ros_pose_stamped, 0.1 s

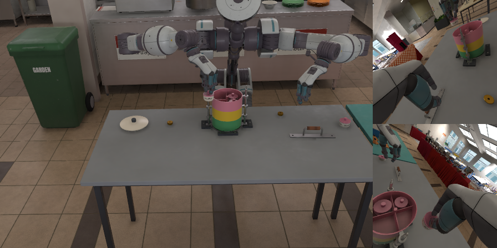R 733 -172 247, 5 3 -100, 77 63 5, 2, tips 22 41 153, 25 70 155, 8 56 79. L 686 281 161, 4 -4 -100, -72 70 -5, 11, tips 22 -36 154, 23 -80 155, 9 -54 93. Camera 2251 -185 1001, -85 -6 -53, -4 100 -4
right_pose: {position: {x: 0.7334, y: -0.1725, z: 0.2472}, orientation: {x: 0.427, y: 0.904, z: 0.022, w: 0.015}}
right_gripper: {position: 0.0015}
right_thumb: {thumb_x: 0.0219, thumb_y: 0.0411, thumb_z: 0.1532}
right_index: {index_x: 0.0250, index_y: 0.0698, index_z: 0.1553}
right_middle: {middle_x: 0.0085, middle_y: 0.0561, middle_z: 0.0786}
left_pose: {position: {x: 0.6860, y: 0.2809, z: 0.1614}, orientation: {x: -0.389, y: 0.921, z: -0.025, w: 0.009}}
left_gripper: {position: 0.0111}
left_thumb: {thumb_x: 0.0217, thumb_y: -0.0358, thumb_z: 0.1537}
left_index: {index_x: 0.0233, index_y: -0.0802, index_z: 0.1551}
left_middle: {middle_x: 0.0087, middle_y: -0.0544, middle_z: 0.0928}

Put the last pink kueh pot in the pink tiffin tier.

right_pose: {position: {x: 0.7041, y: -0.1358, z: 0.2562}, orientation: {x: 0.420, y: 0.907, z: 0.024, w: 0.009}}
right_gripper: {position: 0.0000}
right_thumb: {thumb_x: 0.0240, thumb_y: 0.0521, thumb_z: 0.1501}
right_index: {index_x: 0.0267, index_y: 0.0593, index_z: 0.1519}
right_middle: {middle_x: 0.0085, middle_y: 0.0561, middle_z: 0.0784}
left_pose: {position: {x: 0.6829, y: 0.3340, z: 0.1474}, orientation: {x: -0.385, y: 0.922, z: -0.025, w: 0.009}}
left_gripper: {position: 0.0112}
left_thumb: {thumb_x: 0.0218, thumb_y: -0.0355, thumb_z: 0.1537}
left_index: {index_x: 0.0232, index_y: -0.0806, index_z: 0.1550}
left_middle: {middle_x: 0.0086, middle_y: -0.0543, middle_z: 0.0934}
